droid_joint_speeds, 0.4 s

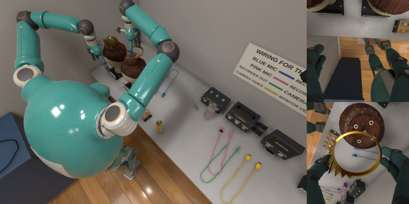R joints 109 39 -67 81 103 -102 55, 473 -32 360, 1 0 -100, 97 23 1, 94, tips 0 -59 145, 12 52 147, -12 52 146. L joints 108 68 -79 124 -72 85 -34, 357 149 288, 0 0 -100, -38 -93 0, 126, tips 0 73 146, 12 -73 146, -12 -73 146. Torso joints 479. Base. Camera -142 -478 948, 48 27 -84, 44 -90 -4

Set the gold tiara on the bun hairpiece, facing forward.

[0.12, -0.22, -0.04, -0.32, 0.02, -0.02, 0.65, 0.37, 0.000, 0.000, 0.000, 0.000, 0.000, 0.000, 0.000, 0.000, 0.000, 0.00, 0.00, 0.00, 0.00, 0.00, 0.00, 0.00, 0.00, 0.000, 0.000, 0.000, 0.000, 0.000, 0.000, 0.000, 0.000, 0.000, 0.000, 0.000, 0.000, 0.000]
